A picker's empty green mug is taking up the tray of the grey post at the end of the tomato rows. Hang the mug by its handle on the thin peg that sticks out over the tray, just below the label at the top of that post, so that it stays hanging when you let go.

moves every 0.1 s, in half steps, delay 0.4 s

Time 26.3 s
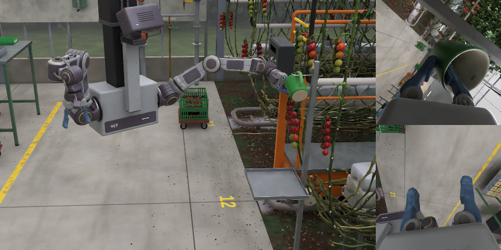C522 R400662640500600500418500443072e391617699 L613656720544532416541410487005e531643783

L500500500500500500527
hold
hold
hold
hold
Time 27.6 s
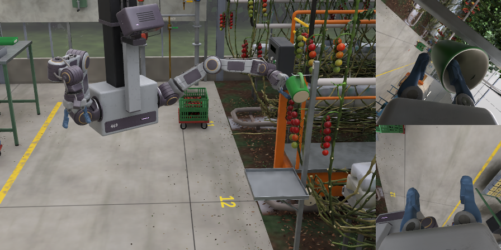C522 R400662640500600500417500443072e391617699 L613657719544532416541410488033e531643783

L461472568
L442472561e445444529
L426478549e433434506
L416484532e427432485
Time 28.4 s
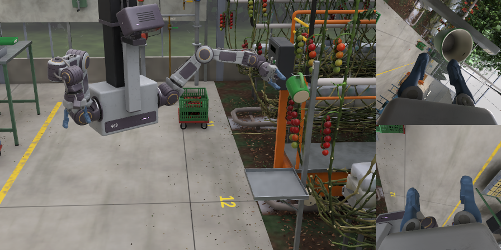C522 R400662640500600500417500444072e391617699 L600650735545531416540409488033e518629790

Le484490490
hold
hold
hold
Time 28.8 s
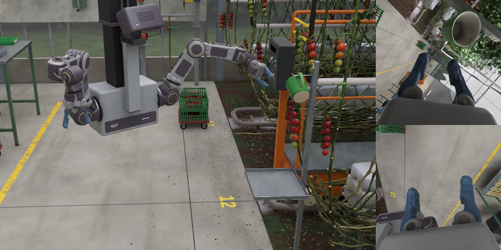C522 R400662640500600500418500443072e391617699 L590649737545532416541410488033e509622786

hold
hold
hold
hold
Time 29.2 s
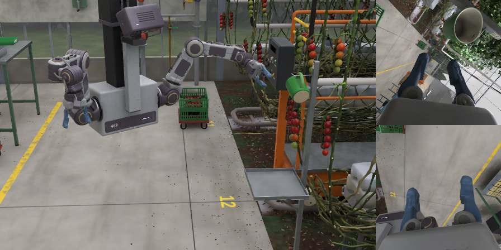C522 R400662640500600500418500443072e391617699 L589649737544532416541410487033e508622786

hold
hold
hold
hold
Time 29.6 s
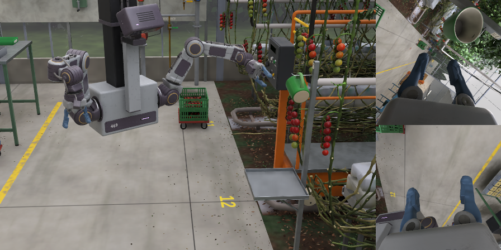C522 R400662640500600500418500443072e391617699 L589649737544532416541410487033e509622786

hold
hold
hold
hold
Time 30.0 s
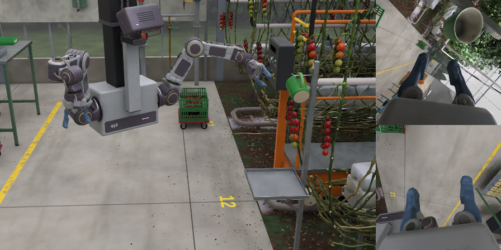C522 R400662640500600500418500443072e391617699 L589649737544532416541410487033e509622786

done
